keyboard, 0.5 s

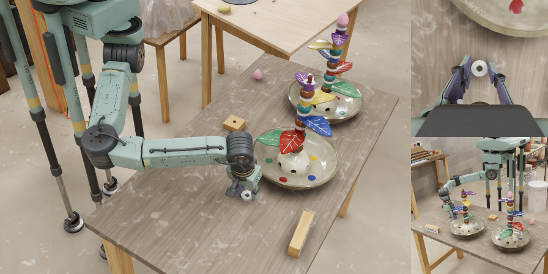R 129 974 844, 17 95 25, 84 0 -55, 34. Base. Camera 998, 0 67 74, 100 0 0

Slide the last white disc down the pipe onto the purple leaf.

> d10 r75 w13 i3 e4 l2 x3
